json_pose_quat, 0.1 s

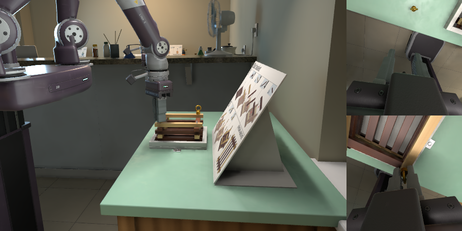R 389 85 99, 1 0 -100, 63 -78 0, 14. L 297 362 172, -1 -1 -100, 13 -99 1, 36. Base. Camera 565 -816 338, -14 96 -25, 99 14 -2
{"right": {"position": [0.389, 0.085, 0.099], "rotation": [0.000, -0.943, -0.333, -0.003], "gripper": 0.014}, "left": {"position": [0.297, 0.362, 0.172], "rotation": [0.003, 0.998, 0.067, -0.005], "gripper": 0.036}, "base": [0.000, 0.000, 0.000]}

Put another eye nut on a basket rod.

{"right": {"position": [0.390, 0.085, 0.099], "rotation": [0.003, -0.992, -0.125, -0.005], "gripper": 0.000}, "left": {"position": [0.297, 0.361, 0.172], "rotation": [0.003, 0.998, 0.067, -0.006]}}
